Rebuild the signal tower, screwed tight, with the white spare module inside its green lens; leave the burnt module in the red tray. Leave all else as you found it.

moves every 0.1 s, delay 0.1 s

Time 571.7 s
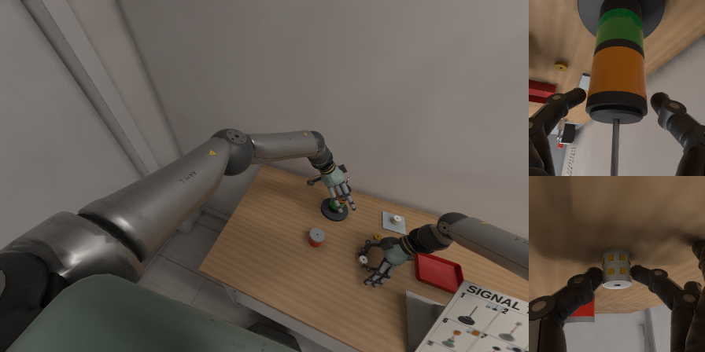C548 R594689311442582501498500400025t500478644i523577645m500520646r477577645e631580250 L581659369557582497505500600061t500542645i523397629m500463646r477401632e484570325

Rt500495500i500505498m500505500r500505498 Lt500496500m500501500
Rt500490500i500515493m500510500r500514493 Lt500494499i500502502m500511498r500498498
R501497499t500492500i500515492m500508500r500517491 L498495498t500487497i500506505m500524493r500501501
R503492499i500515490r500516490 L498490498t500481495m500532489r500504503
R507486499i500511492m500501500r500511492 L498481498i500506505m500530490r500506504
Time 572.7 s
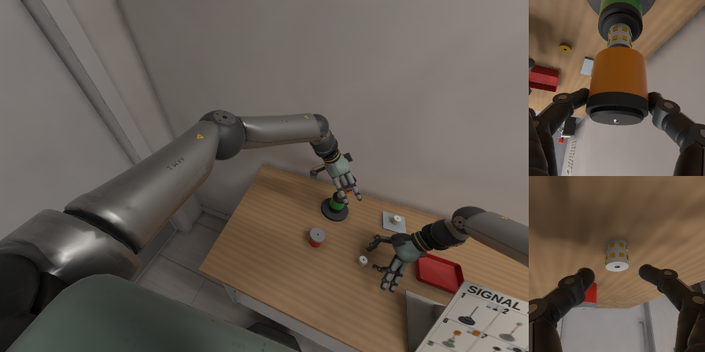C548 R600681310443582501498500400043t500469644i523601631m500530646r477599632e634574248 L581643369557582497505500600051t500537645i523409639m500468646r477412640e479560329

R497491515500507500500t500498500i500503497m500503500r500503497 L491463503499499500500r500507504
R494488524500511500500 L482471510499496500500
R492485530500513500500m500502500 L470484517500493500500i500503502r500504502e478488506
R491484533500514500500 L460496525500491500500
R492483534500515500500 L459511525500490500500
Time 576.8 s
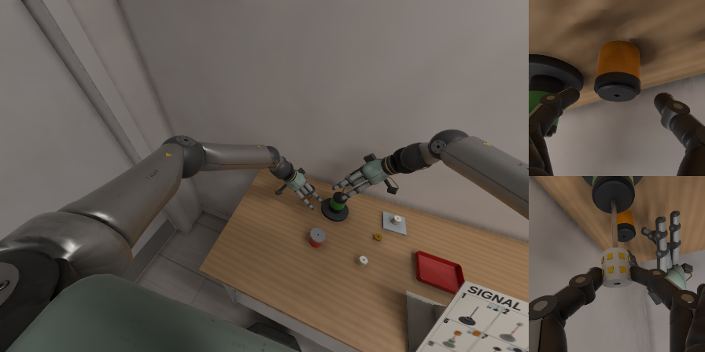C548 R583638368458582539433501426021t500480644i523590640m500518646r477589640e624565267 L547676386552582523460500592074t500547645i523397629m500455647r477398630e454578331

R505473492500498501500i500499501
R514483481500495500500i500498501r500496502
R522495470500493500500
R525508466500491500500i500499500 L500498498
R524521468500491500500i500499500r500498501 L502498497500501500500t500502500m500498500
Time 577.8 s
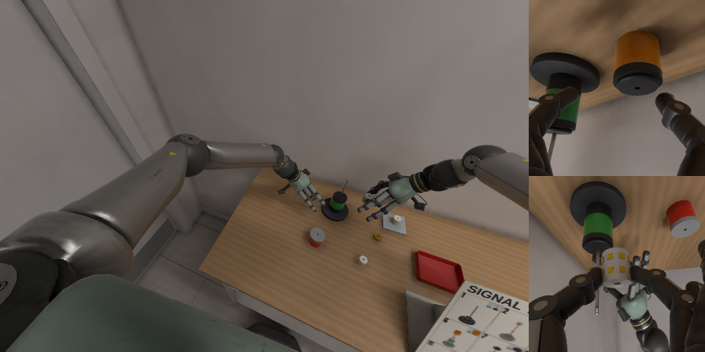C548 R598649350449582527452499412021t500480644i523581644m500518646r477579645e630566258 L553674381555582516472500596077t500548645i523397629m500453647r477398629e458577331

R505555492501493499500i500498501 L528490477500519500500
R505550493500494499500 L523491481500515500500
R504544494500495499500 L516493485500511500500
R501529496501496499500 L507497492500506500500
R499514497
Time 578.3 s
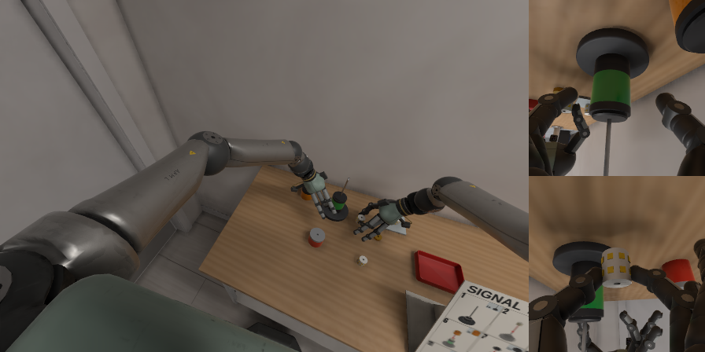C548 R600679347446582521463500407021t500480644i523579645m500518646r477577645e619580267 L567670370557582498503500600078t500549645i523397629m500453647r477398629e470574329

R499504498
R498500497 L498498498
hold
hold
hold
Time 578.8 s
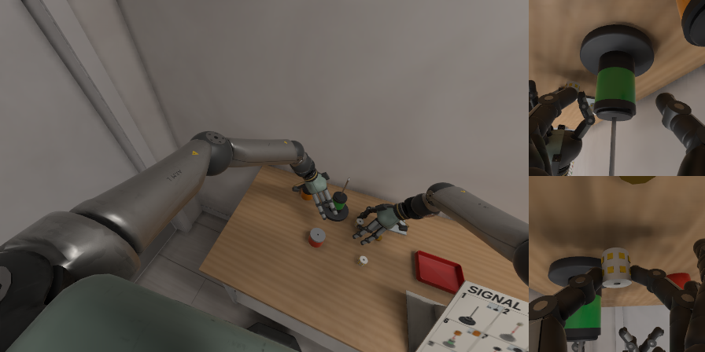C548 R601683346446582521465500406021t500480644i523578645m500518646r477577645e617582268 L568669370557582497505500600078t500549645i523397629m500453647r477398629e472574329

hold
hold
R497499498
hold
hold
hold
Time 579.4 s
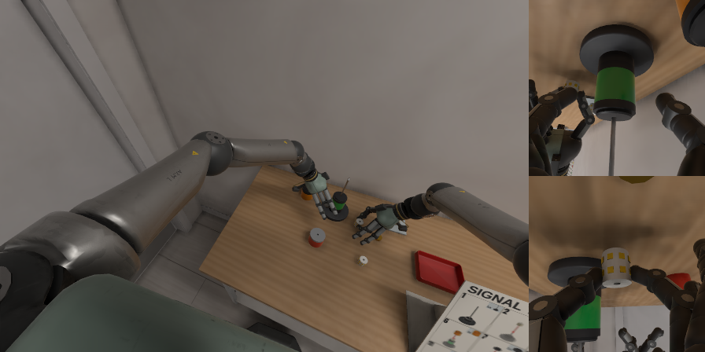C548 R601683346446582521465500406021t500480644i523578645m500518646r477577645e617582268 L568669370557582497505500600078t500549645i523397629m500453647r477398629e472574329

R499502499 L504500499t500496500m500503500
R499506499 L510502498t500497500m500505500
R498509498 L519505497500501500500t500490500i500503502m500514499r500503503
R498510498t500513495m500479491 L525507498t500499500i500500499m500502500r500500499
R499508499t500505499m500493498 L524505497t500496500i500500499m500506500r500500499
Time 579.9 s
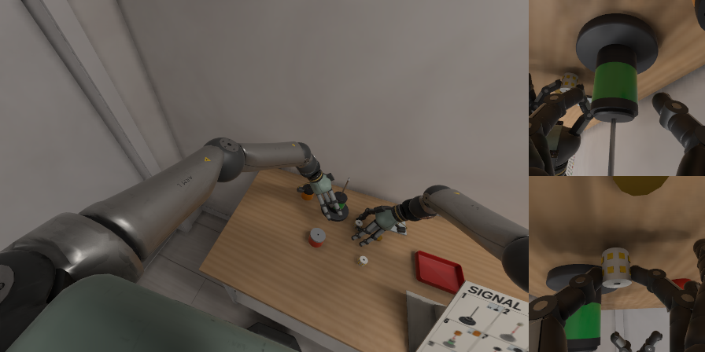C548 R601687346446582520465500406021t500480644i523578645m500518646r477577645e615584269 L574672370557582497506500600064t500543645i523399631m500462646r477399630e479576326

R499504498t500499500m500500501 L517503497t500499500i500498498m500501500
R498500498m500501500 L508500497t500495500m500506500
Rt500499500 L502499497t500493500m500508500
R497499498m500500499 Lt500490500m500511500
Rt500497500m500502500 Lt500489500m500499500
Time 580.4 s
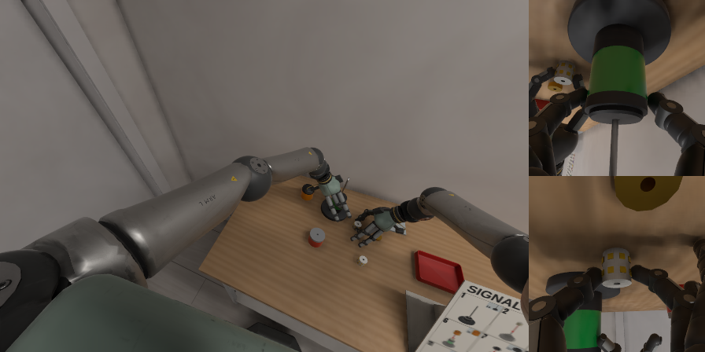C548 R601689346446582521465500406026t500477645i523578645m500521646r477577645e612586271 L582673369557582496506500600055t500539645i523398629m500466647r477402633e493581317

Rt500492500i500508496m500508500r500508496 Lt500498499m500505499
R499498498t500490500i500514492m500510500r500514492 L497497498t500492498i500502502m500518496r500498498
R502494497t500494500i500517489m500507500r500517490 L497492497t500486496i500504504m500531491r500501501
R505488496i500515489m500503500r500513491 L497485498t500482496i500506505m500533490r500504503
R508482494i500511492r500511492 L496474498t500480495i500506505r500505503
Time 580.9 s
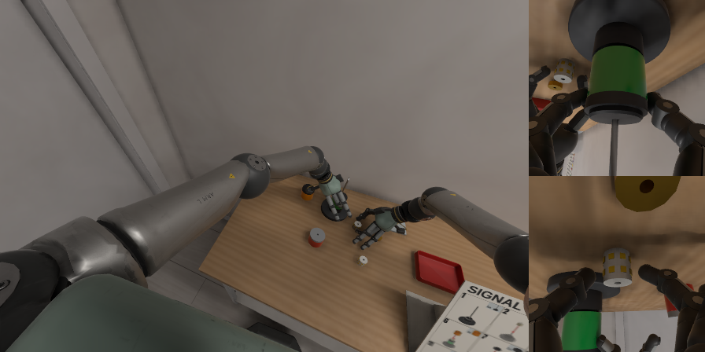C548 R602688346446582521465500406043t500469645i523593637m500529646r477592637e613585270 L582672369557582497506500600051t500536645i523400631m500467646r477404635e492580317

R511479492i500507495r500508494 L497464497i500506505m500532490r500505504
R510481493r500506495 L497458498i500507505r500507504
R506487495i500501499 L497455498i500507504r500507504
R502493497 L497457498i500507504
Ri500501499 L497461498i500507504r500506503e495476506
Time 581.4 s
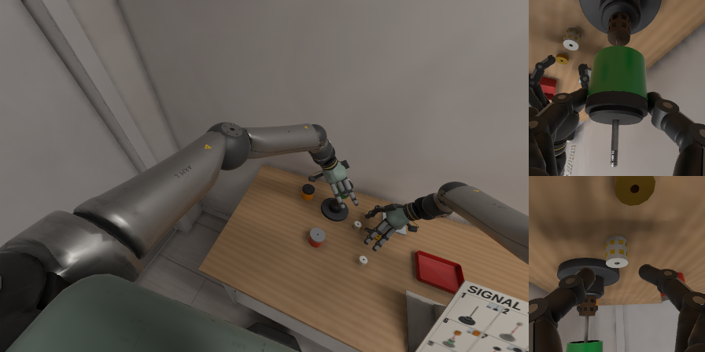C548 R607679344446582521465501406043t500469645i523601630m500529646r477600632e620580266 L581651369557582498505499600051t500535645i523410638m500467646r477414641e482567327

Ri500502498 L498472498i500506504r500506503e499482502
Rr500503498 L498483498i500506503r500506503
L498492498i500506503r500505502
Rr500503497 Li500506503r500503501
hold
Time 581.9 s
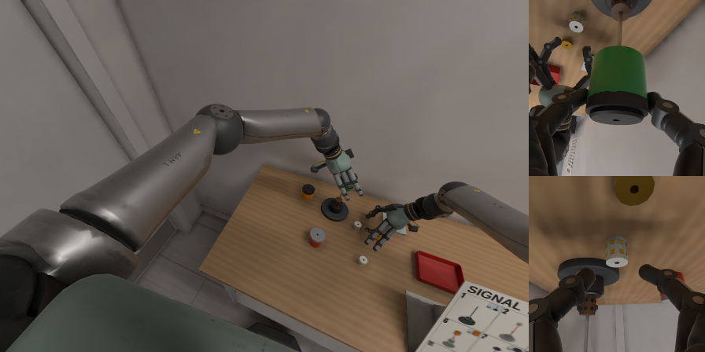C548 R607680344446582521465500406043t500469645i523601631m500529646r477601631e620579266 L581641369557582497505500600051t500536645i523419643m500467646r477422645e479558329

hold
L498493498
L498485498
L498475499
R498498499 L496468499
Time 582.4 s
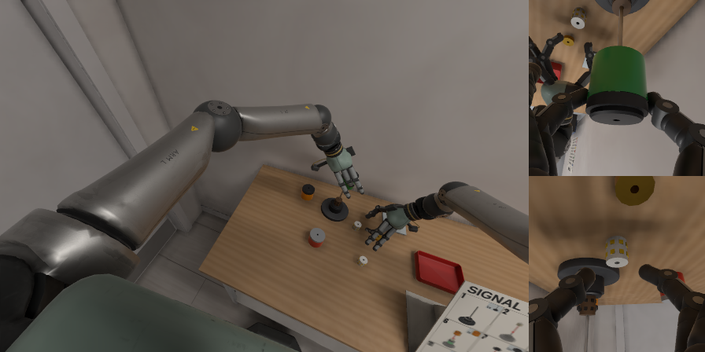C548 R607680343446582521465500406043t500469645i523601631m500529646r477602629e620579266 L581637369557582497506500600051t500536645i523422645m500467646r477423645e478557329

R496497500500501500500 L489470497
R493496503500503500500t500498500m500502500 L480476496
R487493510500508500500t500497500m500503500 L467486495
R480489516500513500500 L458494495
R476486521500516500500 L454498494
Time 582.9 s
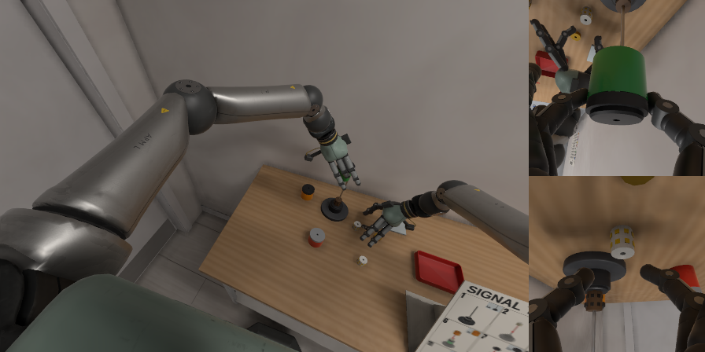C548 R603678347448582525457500410046t500467645i523601631m500531646r477602629e620580265 L571626368557582497505500600051t500536645i523422645m500467646r477423645e466549333

R475485523500517500500 L455499493e458497504
R479486520500515500500 L462499494e467496501
R484489515500512500500 L472499495
R491494508501507500500 L484500497
R496497503501503500500 L494500498
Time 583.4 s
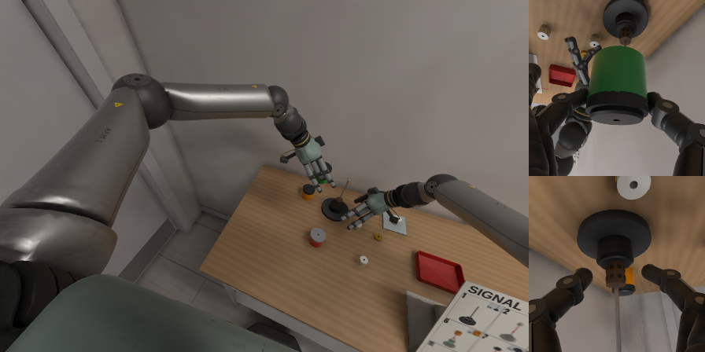C548 R594671359457582537434500425048t500466645i523601631m500532646r477602629e623581262 L552625366557582497505500600051t500536645i523422645m500467646r477423645e445547335

L498499499
L499499499
hold
hold
R494500502t500503500i500502498m500497500
R490502506t500504500m500495500
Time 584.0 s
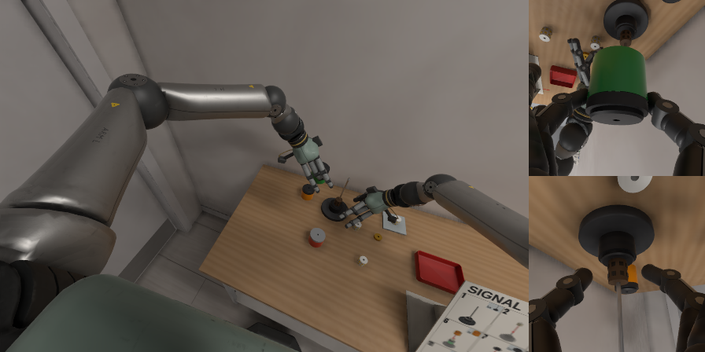C548 R593671359457582538433500425048t500466645i523601631m500532646r477602629e623581261 L551625366557582497505500600051t500536645i523422645m500467646r477423645e443547335

R484504512t500501500m500498500
R480505516t500508499i500500499m500489498r500497503
R480505515t500502500i500502498m500499500r500501500
R485504511t500505499i500502498m500493499r500499501
R491501505t500500501i500504496m500501501r500501499
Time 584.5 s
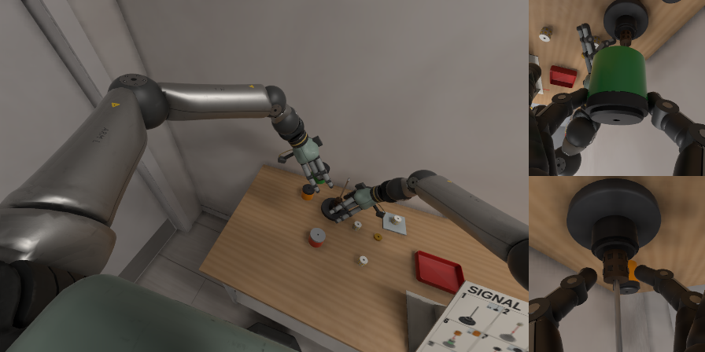C548 R585674366457582538434500425035t500472644i523598633m500524645r477602630e615583269 L551626366557582497505500600051t500536645i523422645m500467646r477423645e443547335

R496499501t500503501m500497501
Rt500506501m500495501
Rt500510500m500491500
Rt500505500m500495500
R499498499t500502499m500498499
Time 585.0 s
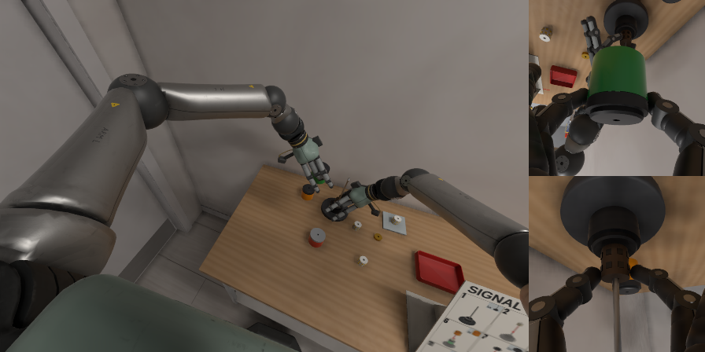C548 R583674368457582538433500425025t500477645i523598633m500520647r477601631e613584271 L551625366557582497505500600051t500536645i523422645m500467646r477423645e443547335

R498494499t500508497i500503498m500487495r500499500
R498487498t500515494i500499500m500476490r500497503
R499476498t500519492i500496503m500472487r500494505
R499467498i500494505r500494505
R499460498t500519492i500493505m500473487r500494505
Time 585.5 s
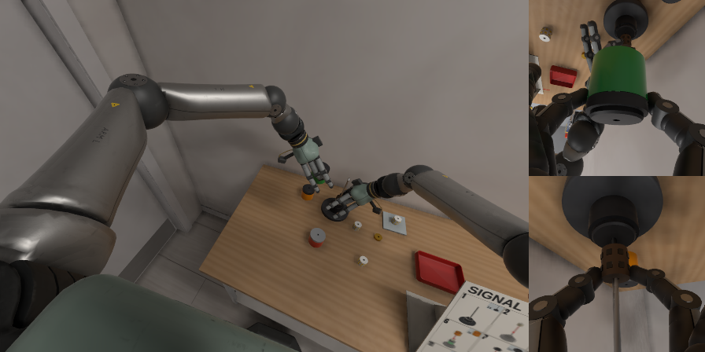C548 R583669368457582539433500425021t500479645i523597634m500518646r477597634e616581269 L551626365557582497505500600051t500536645i523422645m500467646r477423645e443547335

R499456498i500493505r500495504
R499456498t500519493i500494504r500496503
R499457498i500494504e506476502
R499462498e504478503
R498468498e501486503
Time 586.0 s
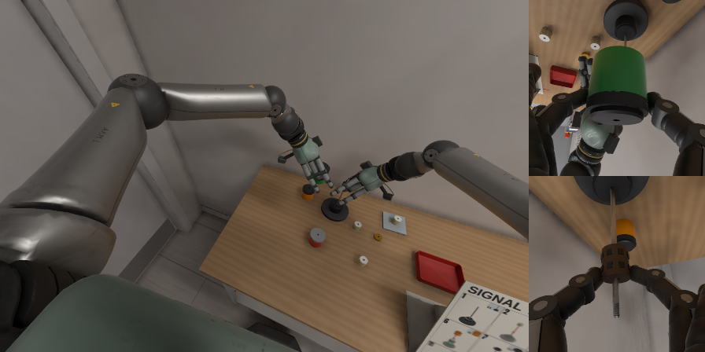C548 R583647368458582539433501425021t500479644i523588641m500518646r477590640e622571267 L551625365557582497505500600051t500536645i523422645m500467646r477423645e443547335

R498481498e498494505
R499489498e498495504
R499496498
hold
hold
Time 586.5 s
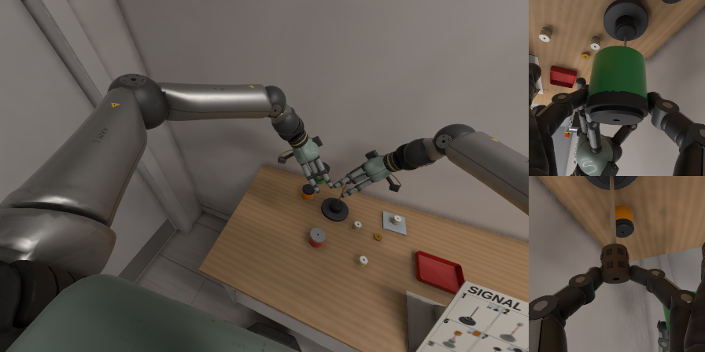C548 R583637368457582538433500425021t500479645i523585643m500517646r477589640e623566266 L551626365557582497505500600051t500536645i523422645m500467646r477423645e443547335

R499494498
R499488498
R500481497
R503477494
R512480486499499500500
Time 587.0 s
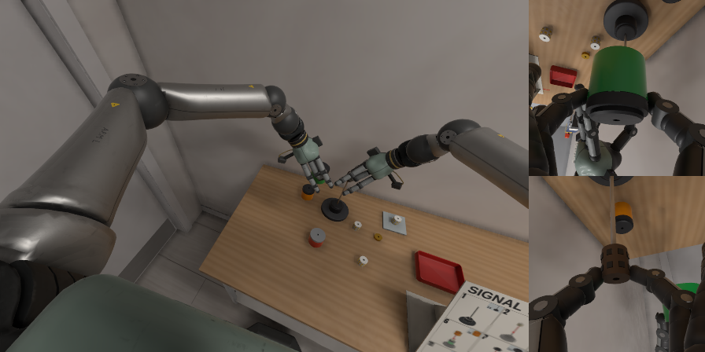C548 R583633368457582539433501425021t500479645i523585643m500518646r477589640e624564266 L551625365557582497505500600051t500536645i523422645m500467646r477423645e443547335

R524487477
R534497468500498501500
R539504463500497501500
R540512461
R537519463500498500500
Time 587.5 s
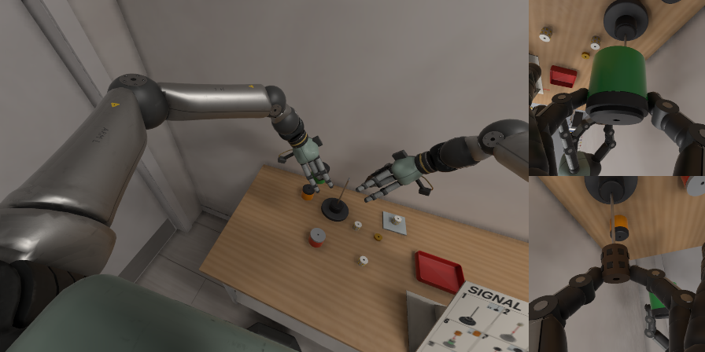C548 R598628354456582537436500423021t500479645i523585643m500518646r477589640e634561253 L551625366557582497505500600051t500536645i523422645m500467646r477423645e443547335

R536526464
R534529466500498500500
R535531466
R536531466500499500500
R536530465
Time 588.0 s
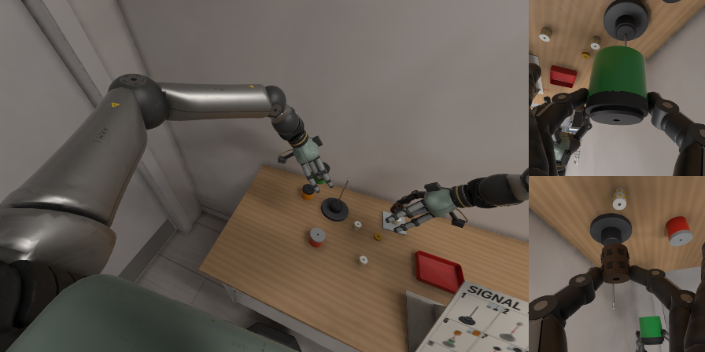C548 R618642335455582536438500422021t500479645i523585643m500518646r477589640e640566236 L551625366557582497505500600051t500536645i523422645m500467646r477423645e443547335

R534529466500499500500
R535530465500499499500
R535531465500499499500
R534530467500499500500
R534530466500499500500
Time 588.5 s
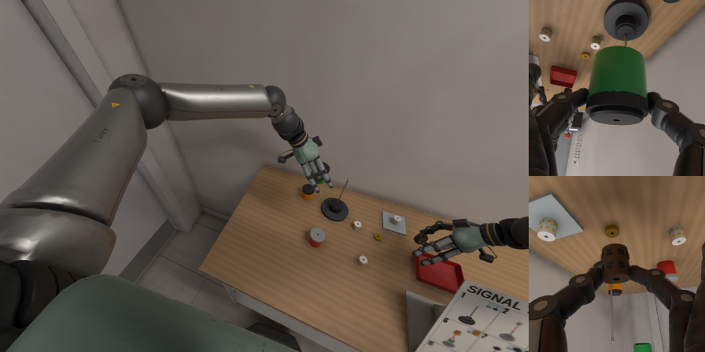C548 R638660316454582535439500420021t500479645i523585643m500518646r477589640e642569227 L551625366557582497505500600051t500536645i523422645m500467646r477423645e443547335

R533528467500499499500
R531526469500499499500
R522518478
R513511486
R504504494
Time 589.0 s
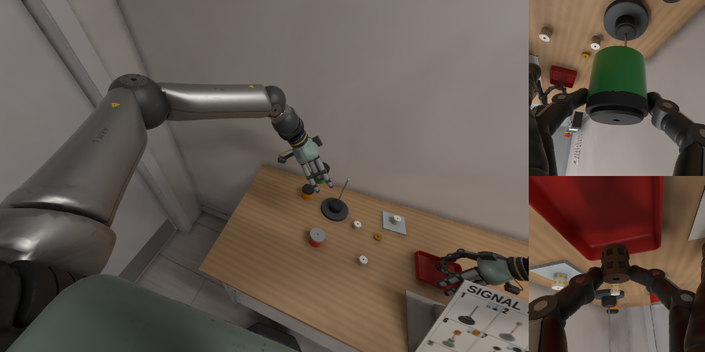C548 R655675300454582534441500419021t500479645i523585643m500518646r477589640e640575229 L551625366557582497505500600051t500536645i523422645m500467646r477423645e442547335

R500501497500499499500
hold
R498498499500500500500
hold
R498499499
R499503499500501500500
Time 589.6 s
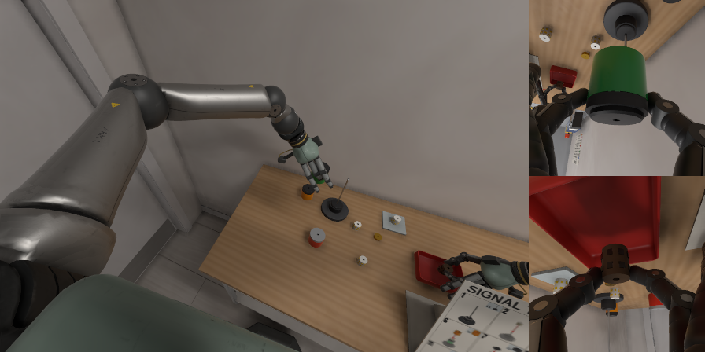C548 R657677299454582534442500419021t500479645i523585643m500518646r477589640e640575230 L551625366557582497505500600051t500536645i523422645m500467646r477423645e442547335

R501507498500502500500
R502513498500504500500
R503517499500504500500
R502516498500503500500
R501511499t500514495m500479491
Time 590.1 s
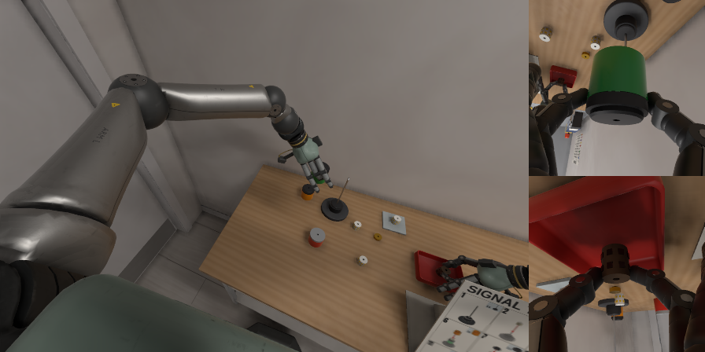C548 R659683298455582535438499422021t500479645i523585643m500518646r477589640e638580232 L551625366557582497505500600051t500536645i523422645m500467646r477423645e443547335

R499506499t500505499m500492498
R498501499t500499500m500500501
Rm500501500
hold
Rt500499500m500500499
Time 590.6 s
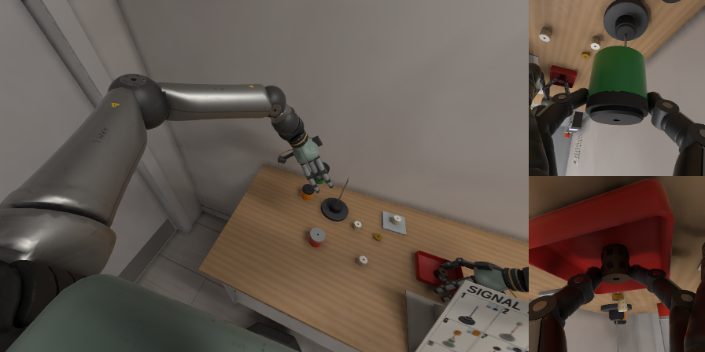C548 R659686298455582536437500422025t500477645i523585643m500519647r477589640e637582234 L551625366557582497505500600051t500536645i523422645m500467646r477423645e443547335

Rt500497499m500502499
R498498499t500493500i500506496m500508500r500504497
R498496499t500492500i500509494m500509500r500509493
R498488499t500495500i500510493m500506500
R497480500500501500500i500510493r500506495
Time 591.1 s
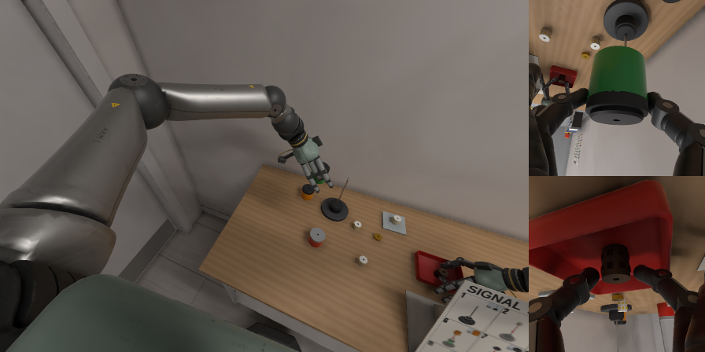C548 R659686298455582536437500422036t500472645i523589640m500526646r477591638e637582234 L551626366557582497505500600051t500536645i523422645m500467646r477423645e443547335

R495476506500505500500i500509493
R490478514500510500500t500498500i500507494m500502500r500504497
R484484527500518500500t500495500m500505500r500505496e506494480
R479489541500525500500t500496500i500502498
R475495549501529500500i500503497r500504497
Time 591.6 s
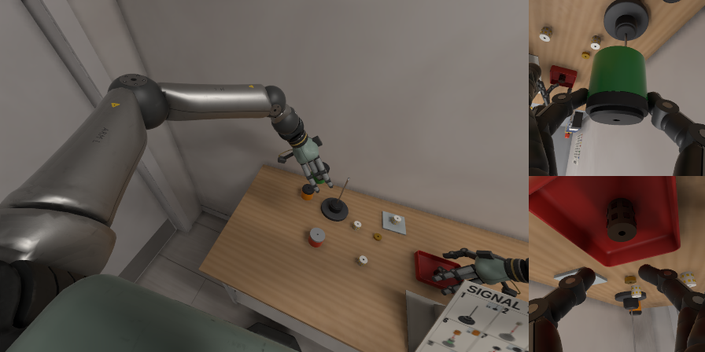C548 R656676306462582543425500434044t500468645i523600632m500530646r477596635e641576223 L551625366557582497505500600051t500536645i523422645m500467646r477423645e442547335

R474500552501531500500r500504497
R475505550500531500500i500504496r500504497
R477508546500528500500r500504496
R483507533501520499500
R490504519501512499500
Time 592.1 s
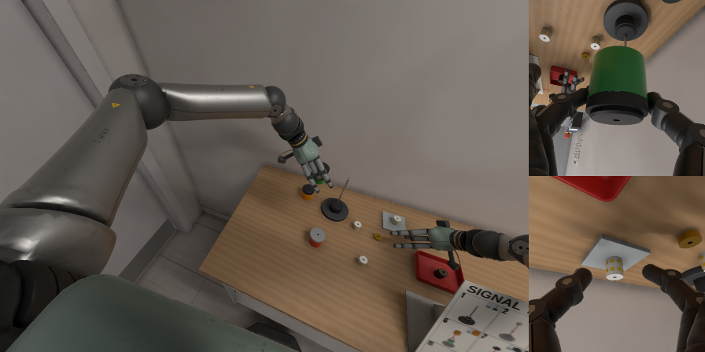C548 R645677333490582556401499483050t500466645i523600632m500533646r477600632e638584226 L551626366557582497505500600051t500536645i523422645m500467646r477423645e443547335

R495501507500506500500
R497499501
hold
hold
hold
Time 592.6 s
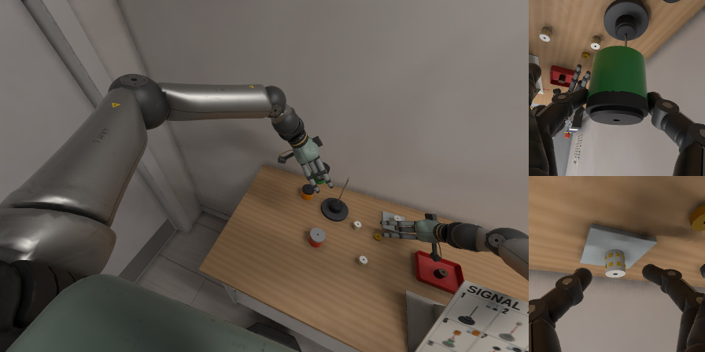C548 R642679338497582557400500495050t500466645i523600632m500533646r477602629e637586229 L551626366557582497505500600051t500536645i523422645m500467646r477423645e443547335

hold
R499499500
hold
R499498500
hold
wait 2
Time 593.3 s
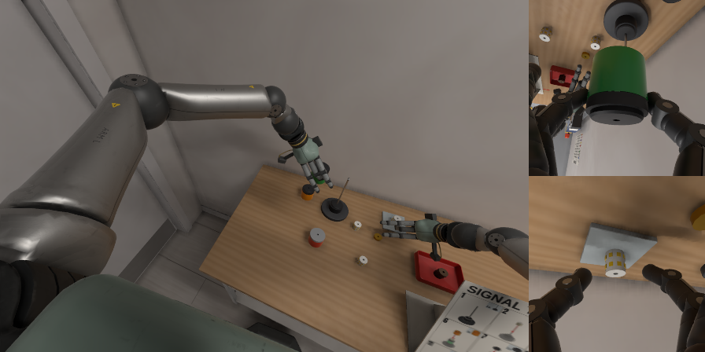C548 R643679339496582557400500494050t500466645i523600632m500533646r477602629e637586229 L551626366557582497505500600051t500536645i523422645m500467646r477423645e443547335

R499501503t500503500i500503498m500497500
R499505509t500505500m500496500
R499509517m500496500
R499512522t500502500
R497511521t500508499i500497502m500488498r500497503
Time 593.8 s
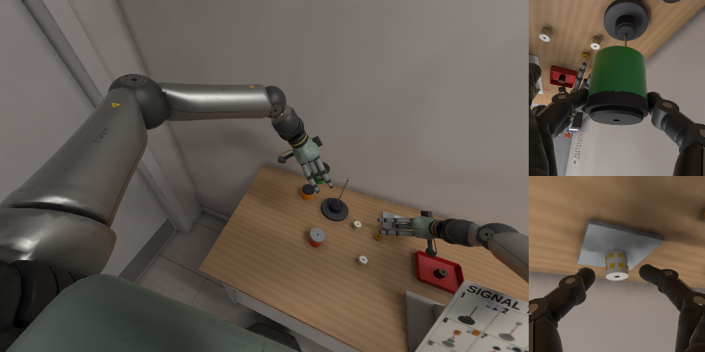C548 R643682344496582557400499494042t500470645i523602630m500529646r477602629e634589234 L551626366557582497505500600051t500536645i523422645m500467646r477423645e443547335

R497508515t500502500i500501500m500498500r500501500
R498504508t500505501m500497501
R499501503t500506500m500497501r500501499
Rt500509500m500492500
Rt500505500m500495500
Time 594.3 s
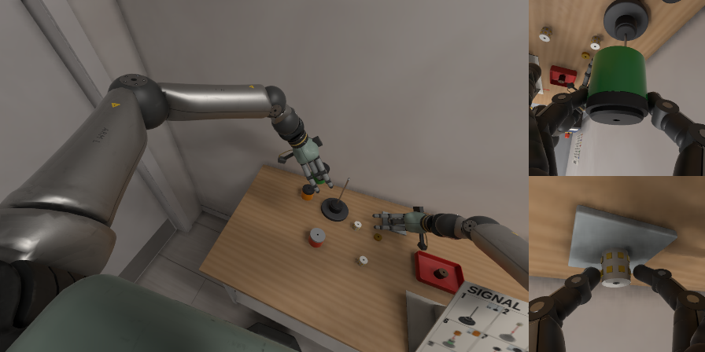C548 R643686350496582557400499494029t500476645i523602629m500523647r477601630e629592243 L551626366557582497505500600051t500536645i523422645m500467646r477423645e443547335

Rt500502500m500499500
R498497500t500506498i500498502m500489496r500500499
R498493500t500513495i500495504m500478491r500497502
R498488499t500519492i500494505m500472487r500495504
R494479500500498499500i500494505m500474488r500495504
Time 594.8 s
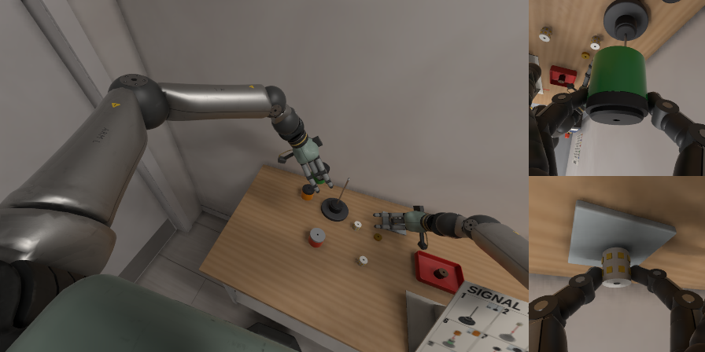C548 R643685351496582557400500494022t500479645i523599632m500518646r477596635e629591243 L551626366557582497505500600051t500536645i523422645m500467646r477423645e443547335

R487471502500494499500t500519492i500494505m500473488r500496503
R478462505500490500500i500493505r500497502
R470456507500487501500i500493505
R466453509500486500500i500493504r500499500
R465452510500485500500i500493504e502478513
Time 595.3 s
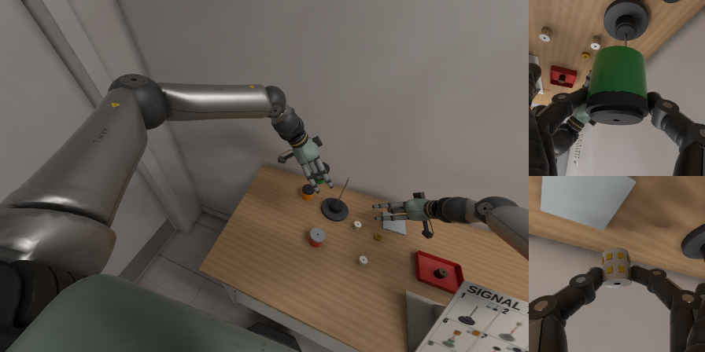C548 R632666354487582556402500478021t500480644i523590639m500518646r477588641e633584241 L551626366557582497505500600051t500536645i523422645m500467646r477423645e443547335

R465452510500484500500i500493504
R464451510500484500500i500493504
R464452509499485500500
R465453509499485500500
R464459510500485501500
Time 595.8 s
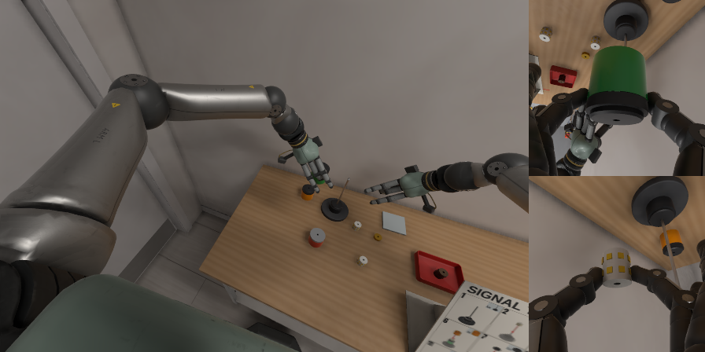C548 R613640359472582550413501451021t500480644i523581644m500518646r477584643e634573248 L551626366557582497505500600051t500536645i523422645m500467646r477423645e443547335

R464470509500486501500
R464483509500488500500
R463494510500490500500
R464500510500491500500
R466501509500491500500
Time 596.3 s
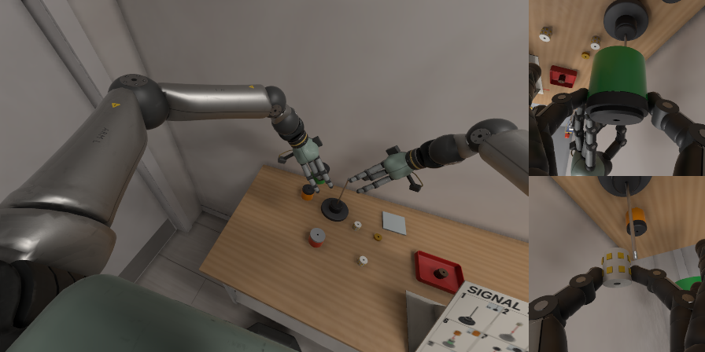C548 R593630365461582542427500432021t500480644i523580645m500518646r477584643e629567260 L551626366557582497505500600051t500536645i523422645m500467646r477423645e443547335

R473500506500493500500
R482500503500496500500
R491499501500498500500
R497499499
hold
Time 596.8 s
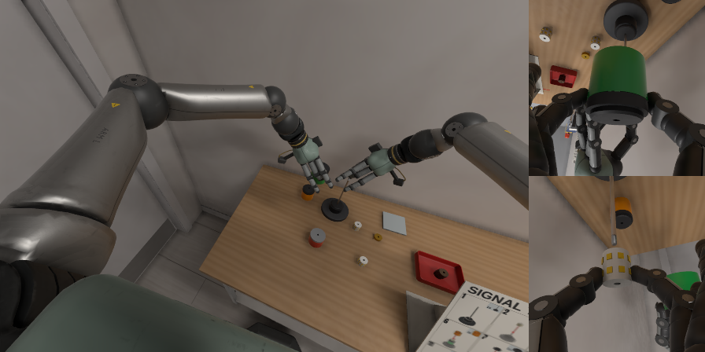C548 R583630368457582538433500426021t500480644i523580645m500518646r477584643e623567267 L551626365557582497505500600051t500536645i523422645m500467646r477423645e443547335

hold
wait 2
R500499498
hold
hold
R499499498
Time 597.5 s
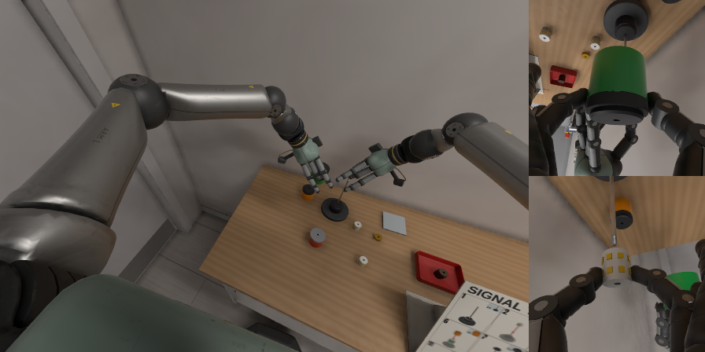C548 R584630368457582538433500426021t500480644i523580645m500518646r477584643e623567267 L551626366557582497505500600051t500536645i523422645m500467646r477423645e443547335

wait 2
R499501499
R499503499
R499505499
R499506499
R499506499
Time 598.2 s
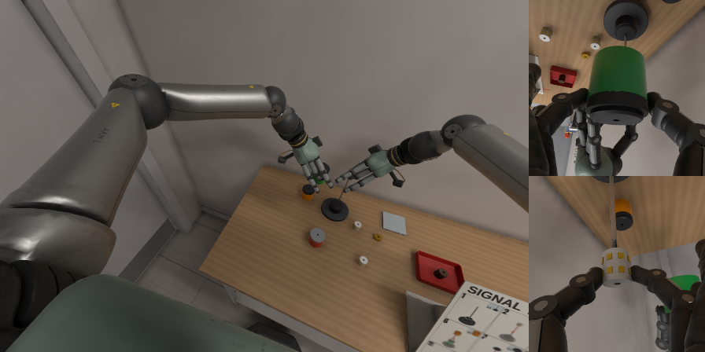C548 R584632368457582538433500426021t500480644i523580645m500518646r477584643e623568267 L551626366557582497505500600051t500536645i523422645m500467646r477423645e443547335

R499505499
R499503499
hold
hold
R499505498
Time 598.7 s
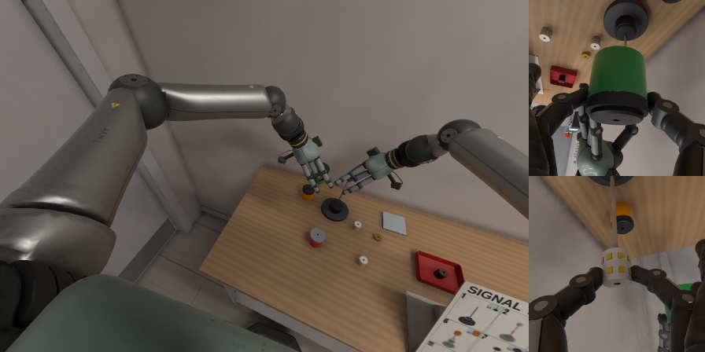C548 R584635369457582538433500426021t500480644i523580645m500518646r477584643e622569267 L551626365557582497505500600051t500536645i523422645m500467646r477423645e443547335

R499514498
R499525499
R499534499
R499540498
R499542498
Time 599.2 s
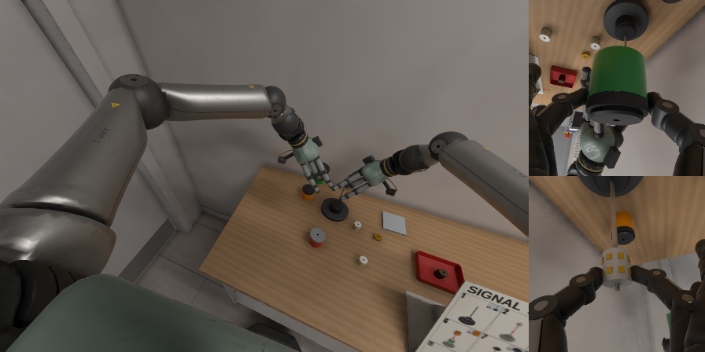C548 R584645369457582538433500425021t500480644i523580645m500518646r477584643e621574267 L551626366557582497505500600051t500536645i523422645m500467646r477423645e443547335

R499541499
R499541499
R499538498501500499500
R499532498
R499523498
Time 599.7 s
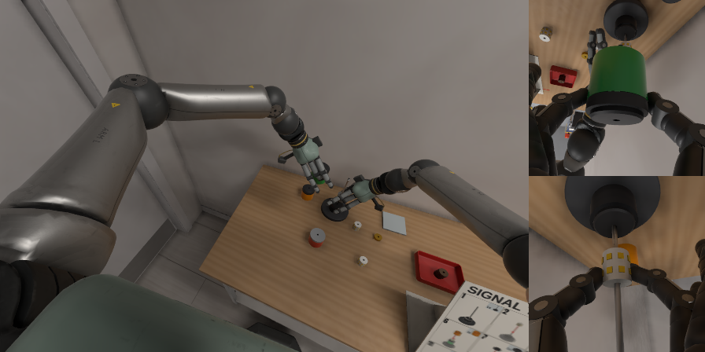C548 R583668368457582538433500425021t500480644i523580645m500518646r477584643e614584269 L551626365557582497505500600051t500536645i523422645m500467646r477423645e443547335

R499513499t500514495m500480492r500504498
R499506499t500505499m500493498r500501499
Rt500499500m500500501r500499500
Rm500501500r500499501
R499500498t500499500
